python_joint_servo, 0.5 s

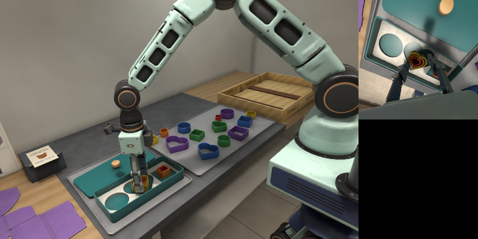R joints -24 44 23 98 -24 43 15, 419 337 43, 0 -1 -100, 69 -72 0, 59. Torso joints 401. Base. Camera -110 632 535, 67 -60 -44, -68 -73 -6
arm.servo_j([-0.421, 0.772, 0.397, 1.716, -0.412, 0.745, 0.264])
arm.gripper.move(0.059)
torso.move(0.401)
base.move(0.000, 0.000, 0.000)

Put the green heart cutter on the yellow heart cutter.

arm.servo_j([-0.422, 0.745, 0.397, 1.716, -0.389, 0.766, 0.291])
arm.gripper.move(0.062)
